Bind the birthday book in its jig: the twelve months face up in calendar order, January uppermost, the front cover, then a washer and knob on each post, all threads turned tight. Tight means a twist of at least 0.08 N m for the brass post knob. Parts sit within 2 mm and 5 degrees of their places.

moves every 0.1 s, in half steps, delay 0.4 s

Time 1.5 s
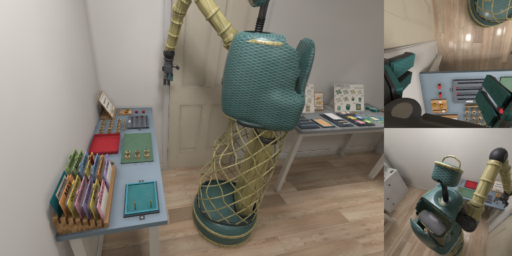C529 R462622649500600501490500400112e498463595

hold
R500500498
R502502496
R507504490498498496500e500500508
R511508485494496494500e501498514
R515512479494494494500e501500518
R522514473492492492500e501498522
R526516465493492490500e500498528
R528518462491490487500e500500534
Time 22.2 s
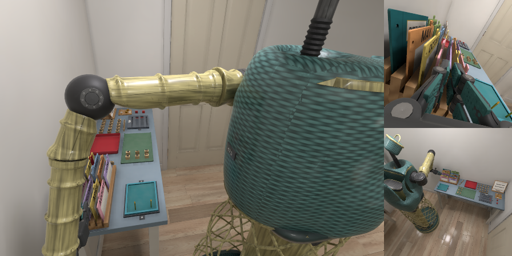C529 R411667375480517596597488522007e440549369

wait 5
R500484500
R498466501
R495436497e500444508
R493414496e502424514
R489400497e504416515
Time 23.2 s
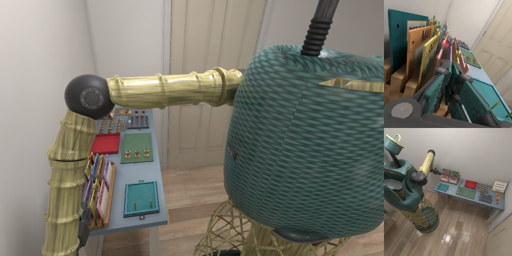C529 R411667375480517596597489522003e440549369

R489398499e508416514
R493404498501500498500e511420516
R498416501504500491500e509432518
R510450507506500476500e503458520
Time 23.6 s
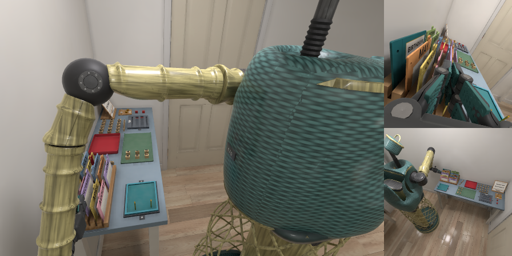C529 R410654374479518596597488523003e441537371

R527486513510498460500e495488520
R541520522512498445500e490512515
R551542525513498434500e497522490
R557552526513496428500e495534489
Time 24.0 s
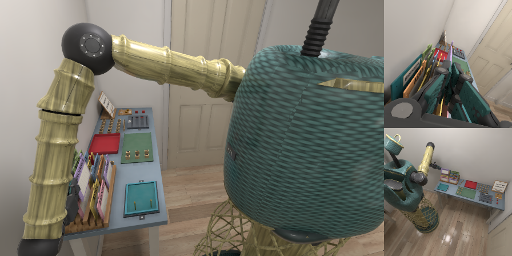C529 R408634374480518596596485523003e443519375

R559550525513496428500e484546509
R556550528512498430500e482548516
R554552531512498430500e495544489
R557554526513496434500e499544482
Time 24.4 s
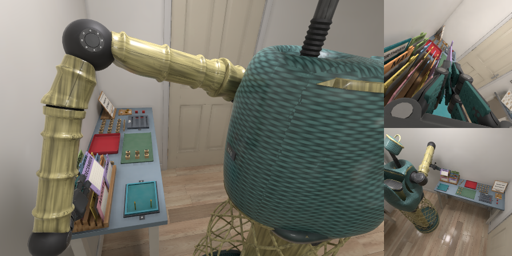C529 R416636379485517597582448522003e442520377

R558552521511496443500e491554498
R559556525508500456500
R558560528505500467500
R558562528504500476500
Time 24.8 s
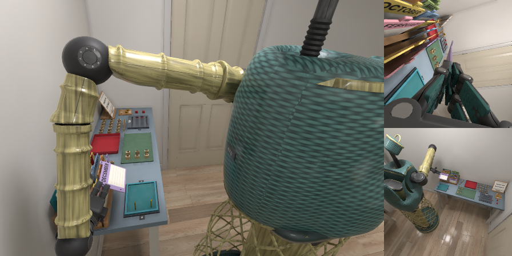C529 R429648385491514599542411516003e439529377

R558562523502500485500e493564506
R546556516501500489500
R530550512502500491500
R517536508
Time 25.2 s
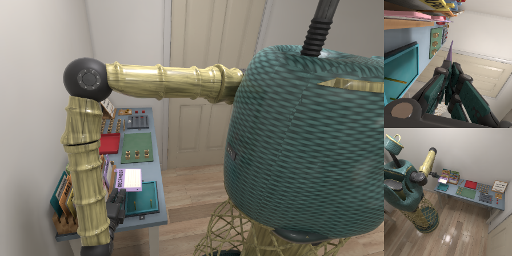C529 R441660390494510599508401510003e438542376

R507522504
R502510499
hold
hold
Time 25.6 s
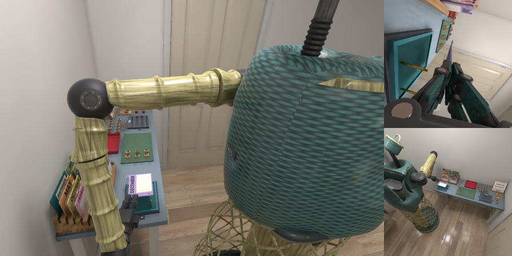C529 R451672394495508600498400508003e437555376

hold
R500502500
R501506498
R501512498
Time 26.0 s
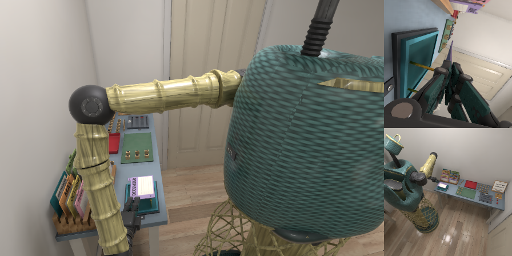C529 R452676395495508599498400508003e437558376

R501514498502500501500
R502514499e501522502
R502514499e499518504
R502514499
R500512500
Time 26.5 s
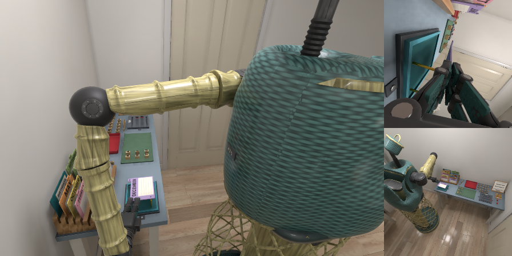C529 R452677394495508600498400508003e438559375

R500508500
R500506500
hold
hold
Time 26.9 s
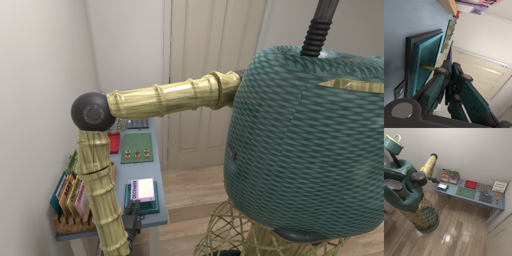C529 R453680394495507600498400507003e438563376

hold
R502504499498500501500
R502512499496500499500
R500518500495500497500
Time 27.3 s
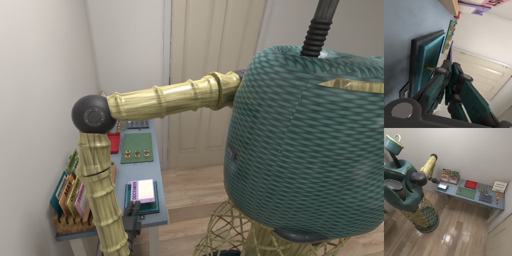C529 R452682394495507600499400507003e438565375

R500522500495500497500
R500518500496500499500
R500510500496500501510
R500502500498500501503
R500498500
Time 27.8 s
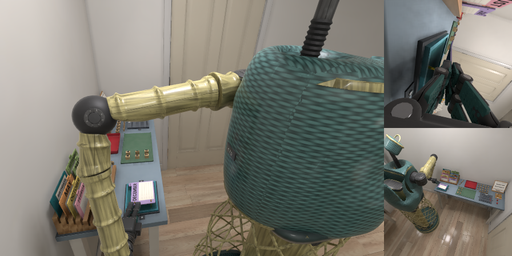C529 R453684394495510599498401510003e438566376

R500496500
hold
hold
hold
